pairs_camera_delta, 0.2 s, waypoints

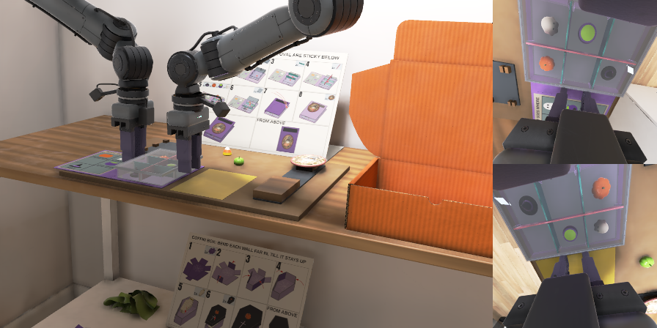R -123 2 1188, -2 96 27, 42 -24 88, 28. L -255 -19 1245, -5 96 28, -42 24 -88, 29. Base. Camera 376, 3 -96 -28

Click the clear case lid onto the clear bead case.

R: position x=-6 y=+2 z=+3 rotation rx=+0.3 ry=-0.1 rz=+0.7 | L: position x=+5 y=+4 z=-2 rotation rx=-0.3 ry=+0.2 rz=-0.6 grip=-1 | base forward=+0 left=+0 turn_left=+0.0
